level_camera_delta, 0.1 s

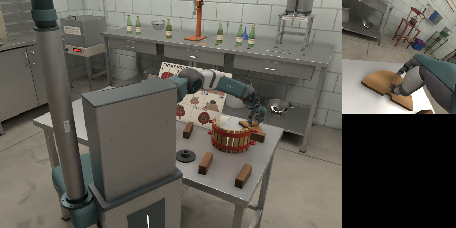R 435 680 1288, -6 98 18, 94 0 35, 20, tips 15 22 125, 15 68 126, 7 45 65. Base. Camera 716, 0 44 90, 100 -1 0

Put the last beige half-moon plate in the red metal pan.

R500501499511514504485t501507499i500492499m500500500 B500500500
